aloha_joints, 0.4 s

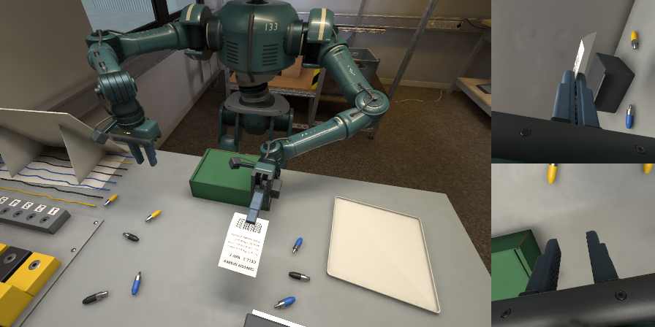R joints 91 40 -91 84 91 -89 47, 533 -216 160, 1 1 -100, -5 -100 -1, 30. L joints 68 30 -94 90 -25 -58 16, 664 103 162, 99 -9 -6, -6 -1 -100, 0. Torso joints 448. Base. Camera 940 145 581, -72 -15 -68, -20 98 0
[1.191, 0.529, -1.645, 1.563, -0.431, -1.006, 0.285, 0.00, 1.587, 0.694, -1.580, 1.462, 1.584, -1.562, 0.813, 0.27, 0.448, 0.000, 0.000, 0.000]

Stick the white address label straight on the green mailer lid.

[1.159, 0.429, -1.663, 1.795, -0.356, -1.316, 0.157, 0.00, 1.588, 0.694, -1.579, 1.462, 1.584, -1.563, 0.813, 0.27, 0.447, 0.000, 0.000, 0.000]
